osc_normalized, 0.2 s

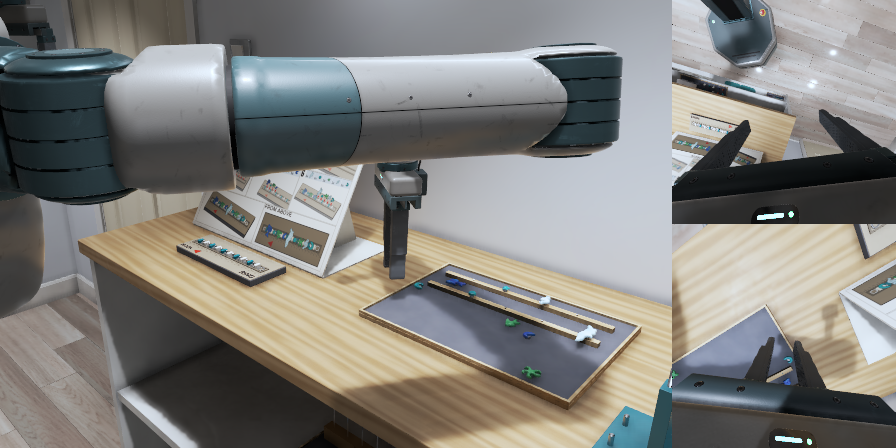R 556 -382 62, 0 1 -100, 89 45 0, 36. L 502 285 303, 0 0 -100, 0 100 0, 128. Base. Camera -302 -592 456, 88 32 -34, 34 -94 -1

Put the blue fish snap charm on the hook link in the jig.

[0.135, -0.243, -0.033, -0.004, 0.000, 0.210, 0.44, 0.000, 0.000, 0.000, 0.000, 0.000, 0.000, -1.00, 0.000, 0.000, 0.000]
